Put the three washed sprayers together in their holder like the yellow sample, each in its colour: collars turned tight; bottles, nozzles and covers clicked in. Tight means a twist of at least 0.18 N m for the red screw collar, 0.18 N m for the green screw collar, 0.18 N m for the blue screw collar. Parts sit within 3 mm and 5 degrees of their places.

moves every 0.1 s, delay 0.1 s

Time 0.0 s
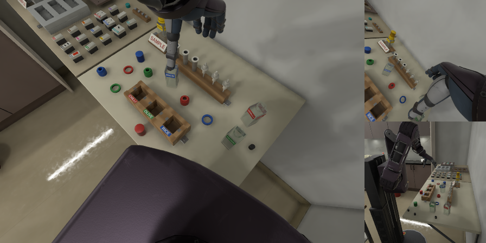C566 R501554306500600500555500584081t513490603i518589604m503590605r489590602l476588586e542484253 E533566

hold
R499498500
R499492500e500492500
R500484500e500483500
R500476500e500477500
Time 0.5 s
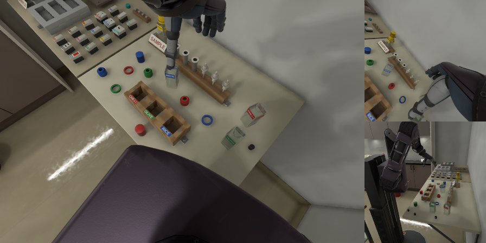C566 R501553306500600500555500584081t513490603i518589604m503590605r489590602l476588586e542485253 E533566

R499471500e501476499
R499473500e501477499
R500476500e500478499
R500479500e500479500
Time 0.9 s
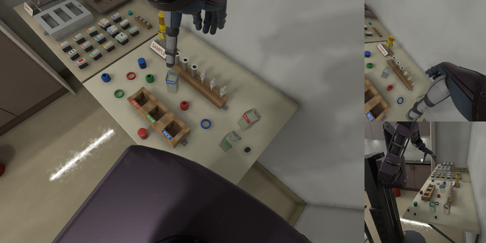C566 R501552306500600500555500584081t513490603i518589604m503590605r489590602l476588586e542485252 E533566

R500479500e500479500
R500480500e500479501
R500480500e500478501
R499482500e499478502
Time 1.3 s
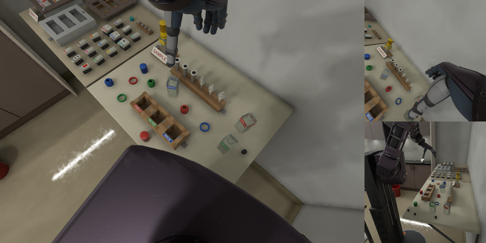C566 R501552306500600500555500584081t513490603i518589604m503590605r489590602l476588586e542485252 E533566

R499488500e498482502
hold
hold
hold
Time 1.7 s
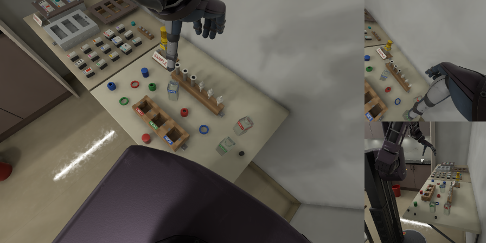C566 R501554306500600500555500584081t513490603i518589604m503590605r489590602l476588586e542484253 E533566

hold
hold
hold
B498504500
B495513500
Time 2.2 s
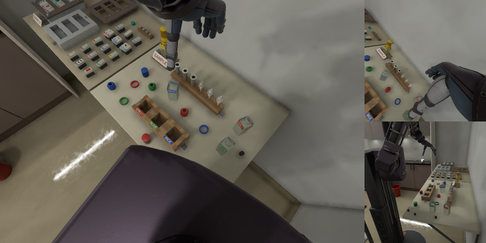C566 R501554306500600500555500584081t513490603i518589604m503590605r489590602l476588586e541484253 E533566

B492523500
B488533500
B485542499
B482550499
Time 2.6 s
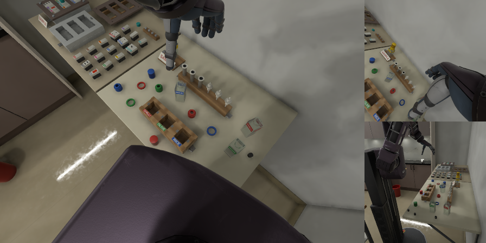C566 R500554306500600500555500584081t513490603i518589604m503590605r489590602l476588586e543484253 E533566

B480555499
B478559500
B477562500
B476564499
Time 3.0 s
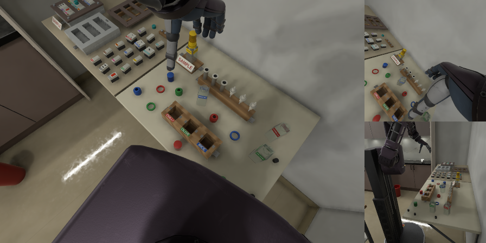C566 R501554306500600500555500584081t513490603i518589604m503590605r489590602l476588586e545484252 E533566

B477564499
B478562499
B479559500
B481552500
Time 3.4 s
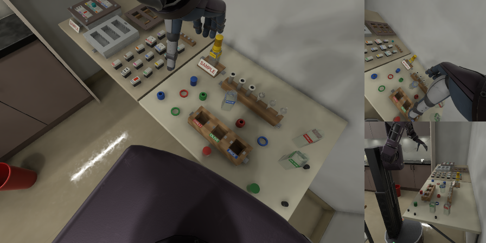C566 R501554306500600500555500584081t513490603i518589604m503590605r489590602l476588586e546484252 E533566

B483547500
B486538499
B489530499
B492520500
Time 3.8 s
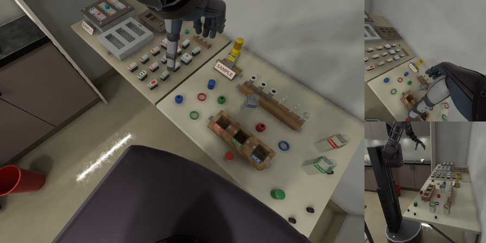C566 R501554306500600500555500584081t513490603i518589604m503590605r489590602l476588586e545484252 E533566

B496511500
hold
hold
hold
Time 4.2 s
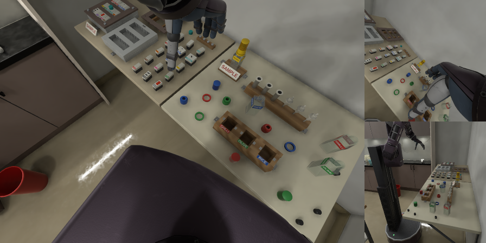C566 R501554306500600500555500584081t513490603i518589604m503590605r489590602l476588586e542484253 E533566

hold
hold
E497500
E481497
